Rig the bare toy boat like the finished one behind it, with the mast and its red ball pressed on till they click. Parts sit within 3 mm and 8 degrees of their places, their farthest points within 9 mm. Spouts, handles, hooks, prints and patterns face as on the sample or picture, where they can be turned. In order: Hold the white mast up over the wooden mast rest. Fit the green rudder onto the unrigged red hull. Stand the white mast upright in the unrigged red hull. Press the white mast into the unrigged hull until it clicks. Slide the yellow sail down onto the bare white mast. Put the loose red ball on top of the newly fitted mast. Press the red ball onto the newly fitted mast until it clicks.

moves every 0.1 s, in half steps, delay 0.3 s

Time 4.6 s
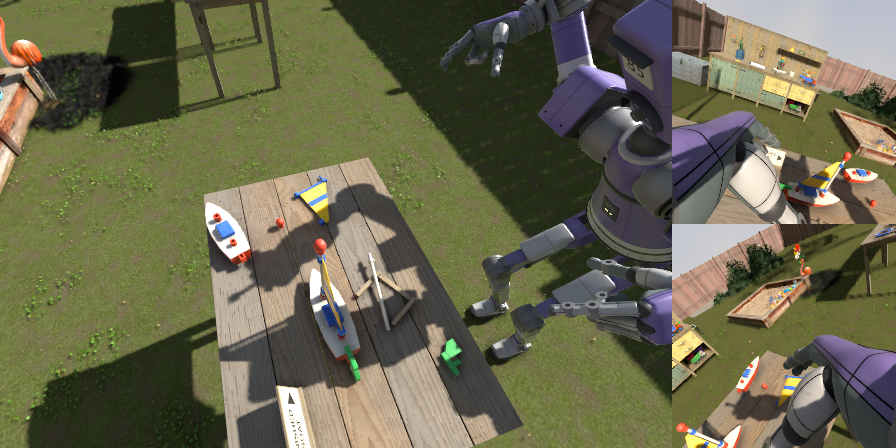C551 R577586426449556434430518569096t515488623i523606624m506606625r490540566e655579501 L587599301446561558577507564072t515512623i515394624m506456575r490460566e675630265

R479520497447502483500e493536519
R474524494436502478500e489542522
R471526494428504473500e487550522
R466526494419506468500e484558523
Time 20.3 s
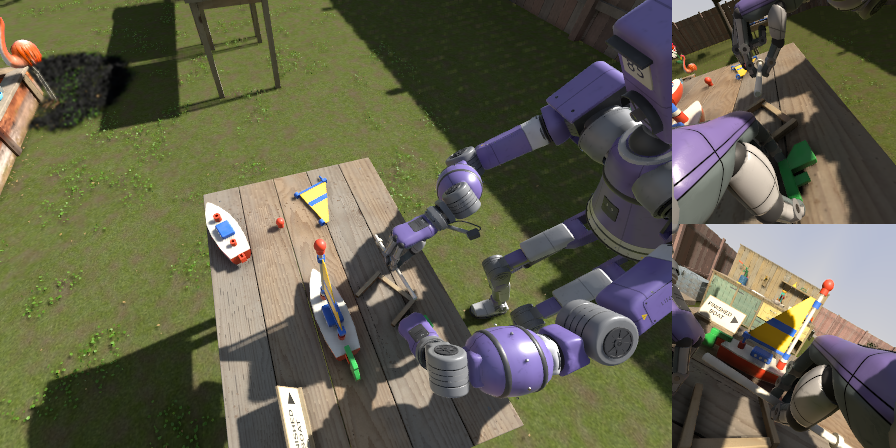C551 R540676357466590474414459470005t515535625i524555626m506555626r490543556e604672442 L555696317523597511546499411032t515486624i515422625m506456566r490459558e623648303

R513406517494472490500 L479444462489486526500
R511420513495476492500e473452521 L472444458488486528500
R506446510497484493500 L467440457485488529500
R504474505 L465436470483490529500
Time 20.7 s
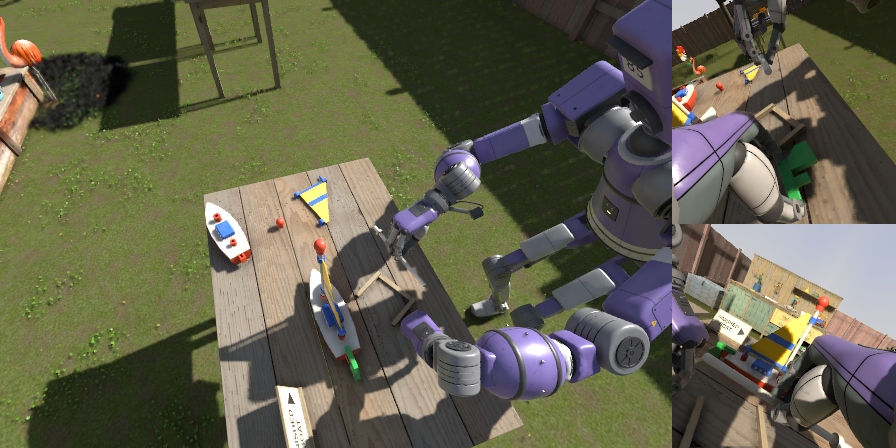C551 R542664359473591469416462461005t515535625i524555626m506555626r490543556e599666446 L553688314515598509550500413032t515486624i515423625m506455563r490458556e626648298

L462432489481490528500
R500498500500498500500 L466430517479494527500
L474434547479496527500
L484446570477500526500
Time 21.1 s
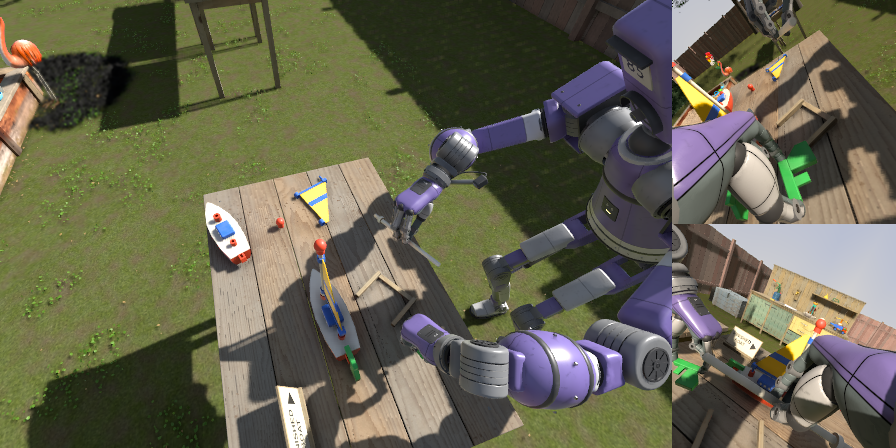C551 R544653361481591464420465452005t515535625i524555626m506555626r490543556e596659449 L547677306497600501556502417032t515486624i515423625m506455563r490458556e630645292

L493456578478502524500
L496466565484504519500
L496476542488504512500
L496486519494504506500
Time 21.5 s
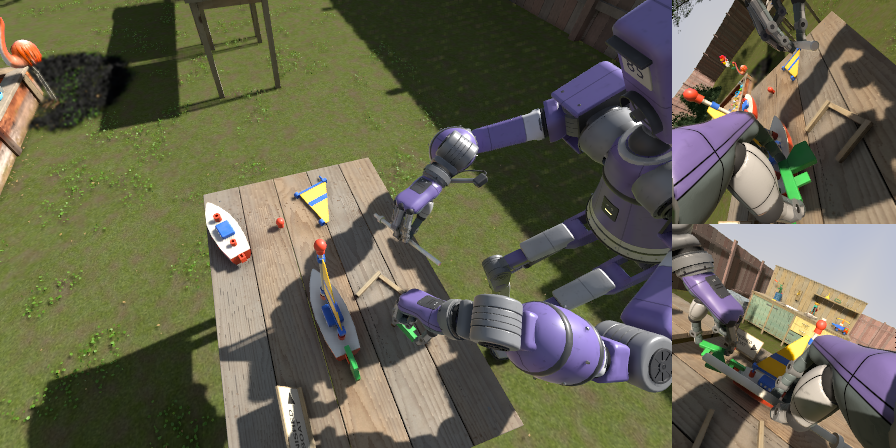C551 R544652361482591464420465451005t515535625i524555626m506555626r490543556e595659449 L540663311478597486559502419032t515486624i515423625m506455563r490458556e630644291

hold
L500498500
L501500498500500500500
hold
